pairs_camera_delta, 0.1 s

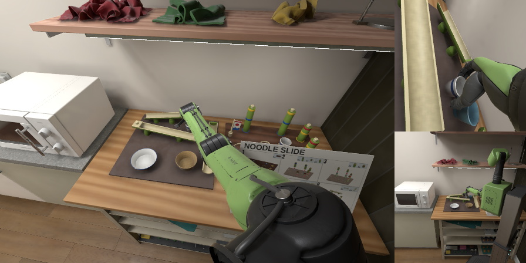R -42 -38 951, 30 55 78, -49 -62 62, 67, tips 15 5 125, 23 88 126, 6 87 125, -10 40 66. Base. Head -40 45. Camera 693, 0 -71 -70

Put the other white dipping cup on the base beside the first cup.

position x=+0 y=+0 z=+0 rotation rx=-0.1 ry=+0.0 rz=+0.1 grip=+1 thumb thumb_x=+0 thumb_y=+0 thumb_z=+0 index index_x=+0 index_y=+1 index_z=+0 ring ring_x=+0 ring_y=+0 ring_z=+0 | base forward=+0 left=+0 turn_left=+0.0
